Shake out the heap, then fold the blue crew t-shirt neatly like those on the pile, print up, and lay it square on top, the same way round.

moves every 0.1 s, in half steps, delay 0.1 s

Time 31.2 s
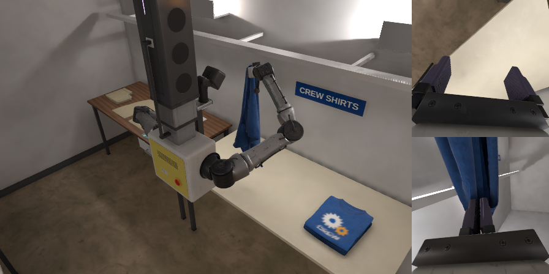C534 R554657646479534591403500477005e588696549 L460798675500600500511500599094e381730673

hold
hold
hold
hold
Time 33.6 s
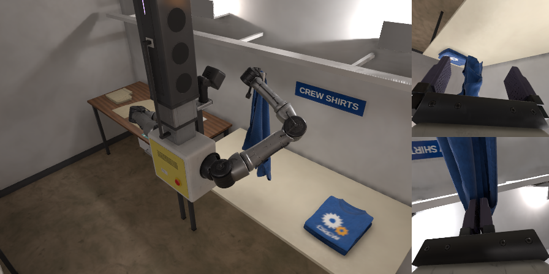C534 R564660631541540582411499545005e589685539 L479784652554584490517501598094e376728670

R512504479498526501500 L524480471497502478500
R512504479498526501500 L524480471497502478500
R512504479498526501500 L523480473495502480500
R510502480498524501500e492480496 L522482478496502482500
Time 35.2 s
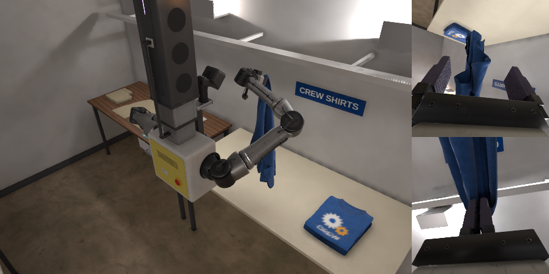C534 R568662623566543562432500573005e586678539 L488777643573567485520500598094e377730671

hold
hold
hold
hold
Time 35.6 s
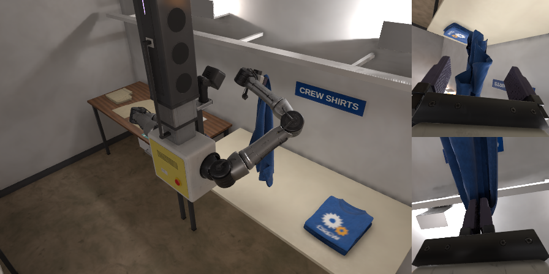C534 R568662623566543562432500573005e586678539 L488777643573567485520500598094e377730671

hold
hold
hold
hold
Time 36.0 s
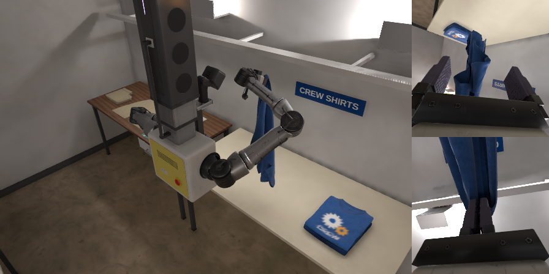C534 R568662623566543562432500573005e586678539 L488777643573567485520500598094e377730671

hold
hold
hold
hold
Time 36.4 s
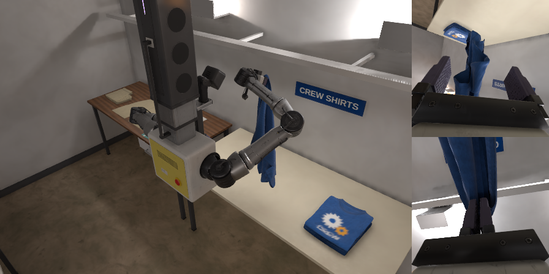C534 R568662623566543562432500573005e586678539 L488777643573567485520500598094e377730671

hold
hold
hold
hold
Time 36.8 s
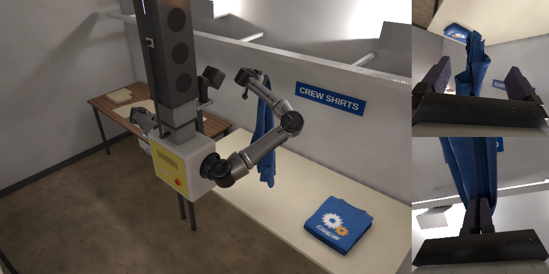C534 R568662623566543562432500573005e586678539 L488777643573567485520500598094e377730671

hold
hold
hold
hold
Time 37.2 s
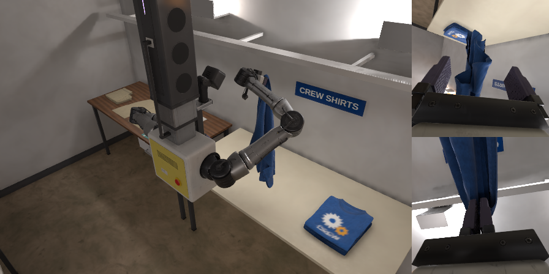C534 R568662623566543562432500573005e586678539 L488777643573567485520500598094e377730671

hold
hold
hold
hold
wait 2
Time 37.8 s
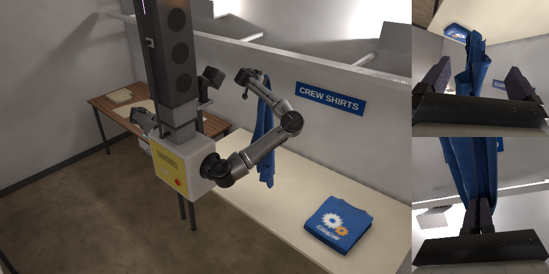C534 R568662623566543562432500573005e586678539 L488777643573567485520500598094e377730671

hold
hold
hold
hold
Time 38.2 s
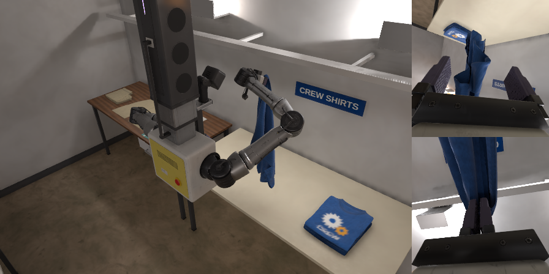C534 R568662623566543562432500573005e586678539 L488777643573567485520500598094e377730671

hold
hold
hold
hold
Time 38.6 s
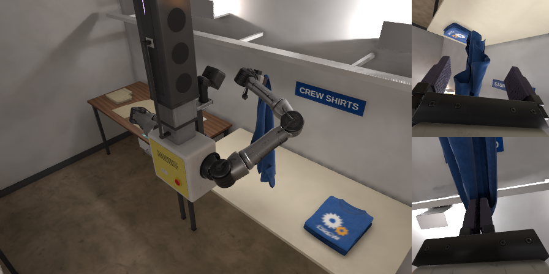C534 R568662623566543562432500573005e586678539 L488777643573567485520500598094e377730671

hold
hold
hold
hold
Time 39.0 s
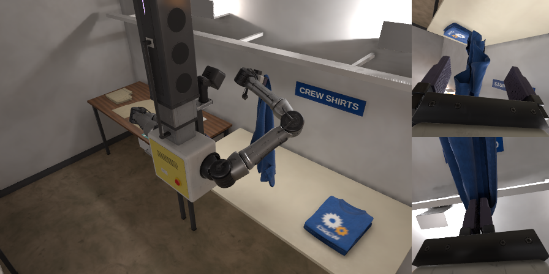C534 R568662623566543562432500573005e586678539 L488777643573567485520500598094e377730671

hold
hold
hold
hold
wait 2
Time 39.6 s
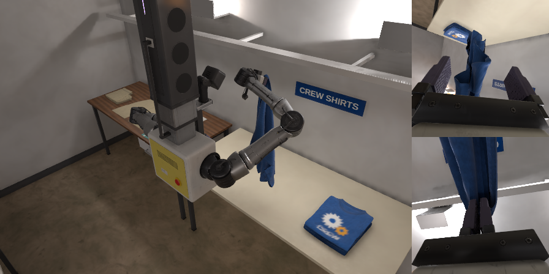C534 R568662623566543562432500573005e586678539 L488777643573567485520500598094e377730671

hold
hold
hold
hold
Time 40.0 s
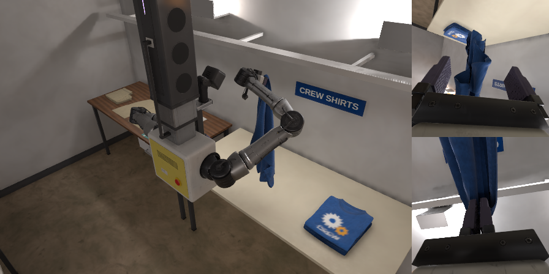C534 R568662623566543562432500573005e586678539 L488777643573567485520500598094e377730671

hold
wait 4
L506500500499498498500
hold
hold
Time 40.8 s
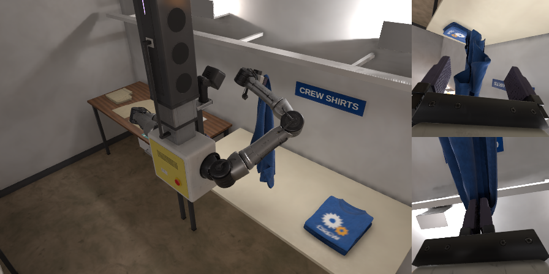C534 R568662623566543562432500573005e586678539 L488777643573566485519500598094e377730671

hold
hold
hold
hold
hold
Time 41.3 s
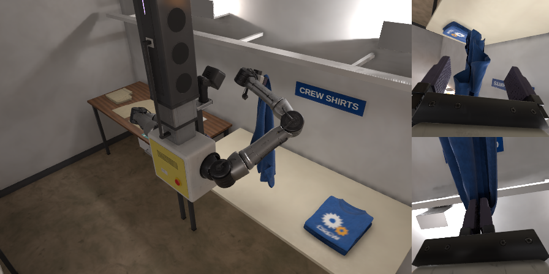C534 R568662623566543562432500573005e586678539 L488777643573566485519500598094e377730671

hold
hold
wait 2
L504502501500498500488
L525508500501492497500
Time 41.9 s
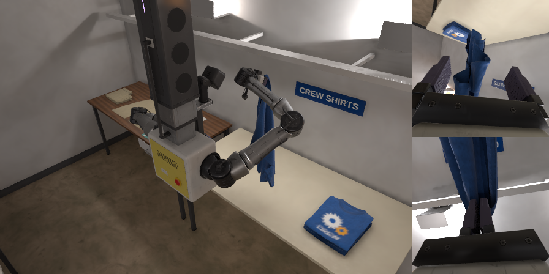C534 R568662623566543562432500573005e586678539 L488777643573566485519500598094e377730671

L550514498500484494492
R502498499 L575520495499476492500
L587522493501470489507
L590520490500466487500e598594509
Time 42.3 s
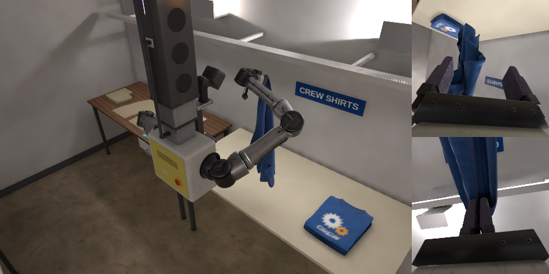C534 R569662623566543562432500573005e586678539 L497780643577564493509500600086e386739674

L583516484502464487500
L573508477504464486500
R500500500 L564500470506466485500
L559496467509466484500
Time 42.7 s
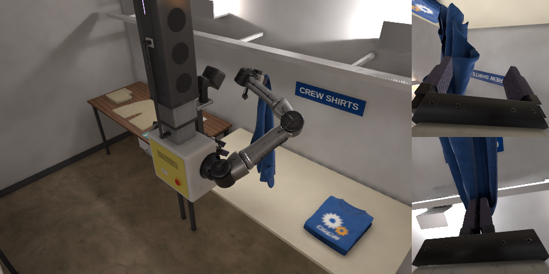C534 R569662623566543562432500573005e586678539 L515783640581556514484499599089e406760674

L554496467509466484496
L552498465509466484500e592576447
L550496466509466484495e591568443
L548494467509466484500e589562438
